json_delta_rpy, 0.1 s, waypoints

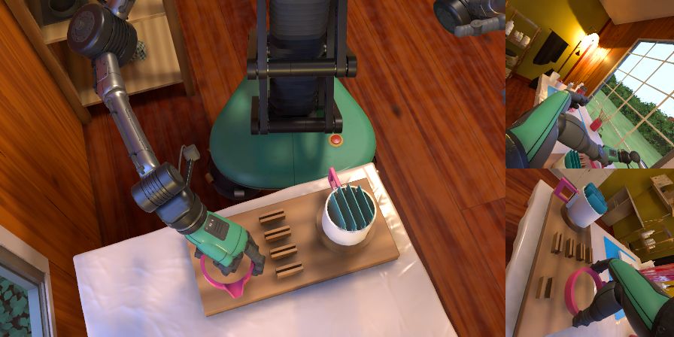R 624 -161 814, 24 -7 -97, 24 97 -1, 91, tips 15 -5 125, 24 101 125, 6 101 125, -10 41 59, -21 40 53. L 439 216 1142, 35 -93 -13, -93 -33 -17, 96, tips 15 12 123, 21 -106 124, 4 -106 125, -13 -107 122, -28 -104 102. Camera 880 -88 1716, -44 -3 -90, 0 100 -3

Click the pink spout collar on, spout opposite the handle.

{"right": {"position": {"x": -21.8, "y": 60.7, "z": 64.4}, "rotation": {"roll": -0.1, "pitch": 0.1, "yaw": 0.0}, "grip": 0.79, "thumb": {"thumb_x": 1.4, "thumb_y": 36.4, "thumb_z": 1.1}, "index": {"index_x": -1.4, "index_y": -19.8, "index_z": 2.9}, "middle": {"middle_x": -0.1, "middle_y": -19.8, "middle_z": -0.9}, "ring": {"ring_x": 0.0, "ring_y": 1.0, "ring_z": -3.0}, "little": {"little_x": 0.0, "little_y": 1.0, "little_z": -2.0}}, "left": {"position": {"x": -0.4, "y": 0.2, "z": 0.3}}}
